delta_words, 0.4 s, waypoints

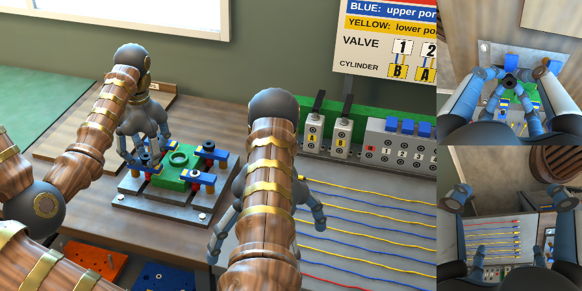R 72 730 658, 0 100 0, -34 0 94, 195, tips 0 -110 179, 109 0 179, 0 109 179, -109 0 179. L -213 844 1057, 0 100 1, -56 -1 83, 28, tips 0 24 179, 24 0 179, 0 -24 178, -24 0 178. Base. Camera 952, -2 61 79, 100 3 0

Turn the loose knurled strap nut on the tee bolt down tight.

R right 0 tipaway 0 L up 3 ccw 7 open 6t500504499i502500499m500496499r496500499 B500500500
